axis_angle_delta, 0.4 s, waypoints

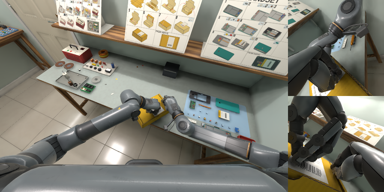R 499 -129 877, 65 18 -73, 70 23 68, 0, tips 16 46 121, 24 53 126, 6 51 124, -13 40 64. L 419 -65 879, 4 -17 -99, -22 96 -17, 0, tips 12 -39 118, 24 -49 124, 6 -51 125, -13 -52 121. Base. Head 0 54. Camera 119 0 1469, 58 0 -81, 0 -100 0

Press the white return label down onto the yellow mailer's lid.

right position: 2.0 -0.5 -1.0; rotation: -0.12 0.99 -0.06 1.4; thumb: 0.1 0.0 0.0; index: -0.1 -0.7 -0.2; middle: 0.0 -0.4 -0.2; ring: 0.0 0.1 -0.1
left position: 3.5 0.5 -1.0; rotation: 0.74 0.64 0.22 0.9; gripper: 0.1; thumb: 0.4 -2.4 -1.1; index: -0.1 1.4 -0.7; middle: 0.0 0.5 -0.4; ring: 0.0 -0.1 0.0
base: 0.0 0.0 0.0
